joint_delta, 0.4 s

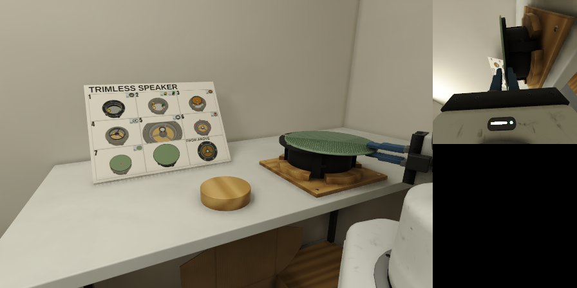R joints 111 51 129 89 90 -89, 137 -427 99, 94 -33 0, 0 1 -100, 12. Torso joints 495. Camera 174 239 276, 51 -82 -27, -85 -52 -2

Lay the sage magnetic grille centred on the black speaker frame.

R526497502475498503500
